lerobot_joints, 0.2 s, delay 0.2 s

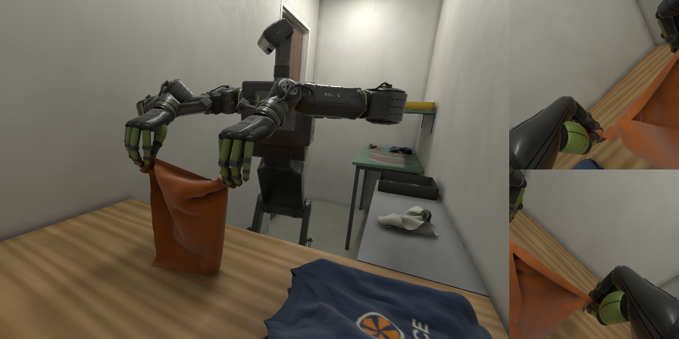R joints 76 43 -69 103 37 -74 59, 608 -182 265, 26 -1 -96, 96 -2 26, 0, tips 13 40 124, 22 49 125, 3 50 126, -13 47 122, -28 49 109. L joints 89 28 -88 84 54 -51 46, 650 47 264, 25 -9 -96, -89 36 -26, 0, tips 13 -42 124, 22 -48 125, 5 -50 127, -12 -47 121, -28 -49 110. Torso joints 443. Base. Camera 1114 243 405, -93 -29 -23, -31 95 4
{"right_j1.pos": 75.5, "right_j2.pos": 42.9, "right_j3.pos": -69.4, "right_j4.pos": 102.6, "right_j5.pos": 37.2, "right_j6.pos": -74.2, "right_j7.pos": 59.3, "right_grip.pos": 0, "right_thumb_x.pos": 12.6, "right_thumb_y.pos": 39.7, "right_thumb_z.pos": 124.4, "right_index_x.pos": 21.6, "right_index_y.pos": 48.6, "right_index_z.pos": 125.1, "right_middle_x.pos": 3.3, "right_middle_y.pos": 49.6, "right_middle_z.pos": 126.2, "right_ring_x.pos": -12.7, "right_ring_y.pos": 46.8, "right_ring_z.pos": 121.8, "right_little_x.pos": -28.0, "right_little_y.pos": 48.7, "right_little_z.pos": 109.4, "left_j1.pos": 89.1, "left_j2.pos": 27.6, "left_j3.pos": -87.7, "left_j4.pos": 83.6, "left_j5.pos": 53.6, "left_j6.pos": -50.6, "left_j7.pos": 46.3, "left_grip.pos": 0, "left_thumb_x.pos": 13.5, "left_thumb_y.pos": -41.9, "left_thumb_z.pos": 124.1, "left_index_x.pos": 21.9, "left_index_y.pos": -48.4, "left_index_z.pos": 125.1, "left_middle_x.pos": 5.3, "left_middle_y.pos": -50.1, "left_middle_z.pos": 127.0, "left_ring_x.pos": -12.0, "left_ring_y.pos": -46.9, "left_ring_z.pos": 121.3, "left_little_x.pos": -28.0, "left_little_y.pos": -49.2, "left_little_z.pos": 109.6, "t1.pos": 443.3, "forward.pos": 0.0, "left.pos": 0.0, "turn_left.pos": 0.0}

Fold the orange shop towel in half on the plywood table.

{"right_j1.pos": 72.2, "right_j2.pos": 44.9, "right_j3.pos": -69.8, "right_j4.pos": 109.1, "right_j5.pos": 36.4, "right_j6.pos": -76.6, "right_j7.pos": 62.6, "right_grip.pos": 0, "right_thumb_x.pos": 20.0, "right_thumb_y.pos": 75.4, "right_thumb_z.pos": 105.3, "right_index_x.pos": 18.3, "right_index_y.pos": 28.8, "right_index_z.pos": 115.3, "right_middle_x.pos": 5.0, "right_middle_y.pos": 37.6, "right_middle_z.pos": 119.9, "right_ring_x.pos": -12.7, "right_ring_y.pos": 47.5, "right_ring_z.pos": 121.7, "right_little_x.pos": -27.9, "right_little_y.pos": 48.7, "right_little_z.pos": 109.4, "left_j1.pos": 86.9, "left_j2.pos": 31.2, "left_j3.pos": -88.1, "left_j4.pos": 91.7, "left_j5.pos": 51.0, "left_j6.pos": -53.7, "left_j7.pos": 50.5, "left_grip.pos": 0, "left_thumb_x.pos": 19.7, "left_thumb_y.pos": -76.5, "left_thumb_z.pos": 105.2, "left_index_x.pos": 18.4, "left_index_y.pos": -29.0, "left_index_z.pos": 115.2, "left_middle_x.pos": 4.7, "left_middle_y.pos": -37.0, "left_middle_z.pos": 119.6, "left_ring_x.pos": -12.0, "left_ring_y.pos": -46.9, "left_ring_z.pos": 121.3, "left_little_x.pos": -28.0, "left_little_y.pos": -49.2, "left_little_z.pos": 109.6, "t1.pos": 443.4, "forward.pos": 0.0, "left.pos": 0.0, "turn_left.pos": 0.0}
